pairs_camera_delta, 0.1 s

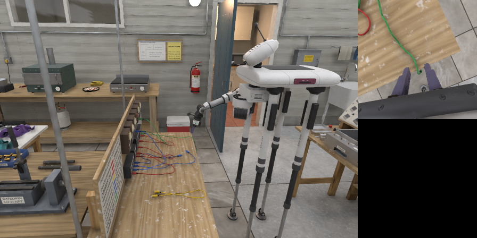R 117 107 1929, -32 86 39, 15 -36 92, 32. Base. Camera 889, 1 -93 -37

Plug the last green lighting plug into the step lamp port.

position x=-7 y=+7 z=+3 rotation rx=-0.3 ry=-3.1 rz=-1.6 grip=-15 | base forward=+0 left=+0 turn_left=+0.0
